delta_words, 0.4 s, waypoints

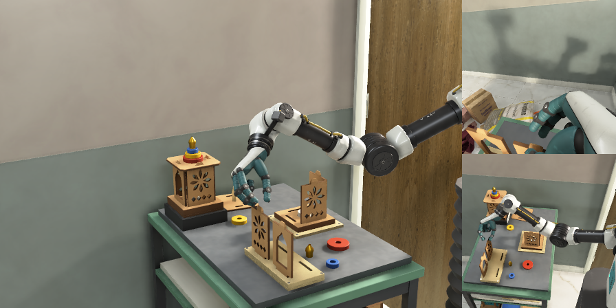R 56 561 1382, 31 74 -59, -89 0 -46, 21, tips 15 29 124, 24 65 126, 6 65 125, -10 40 66, -22 39 59. Base. Camera 748, -1 31 95, 100 2 0

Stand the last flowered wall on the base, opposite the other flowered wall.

R left 1 down 28 near 2 cw 1 open 1t500500500m500500500r500500500l500500499 B500500500
